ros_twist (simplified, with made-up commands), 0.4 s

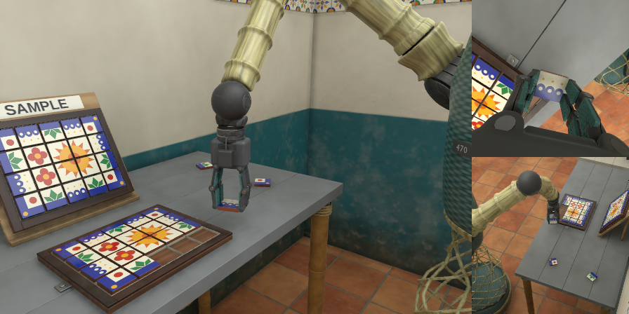R 668 -118 74, 2 2 -100, -94 35 -1, 49. Base. Camera 723 671 410, -8 -96 -28, -100 9 -1

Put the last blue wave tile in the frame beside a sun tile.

twist: {linear: {x: 0.197, y: 0.178, z: 0.000}, angular: {x: -0.01, y: -0.11, z: 1.57}}
gripper: {position: 0.041}
cmd_vel: {linear: {x: 0.000, y: 0.000}, angular: {z: 0.000}}
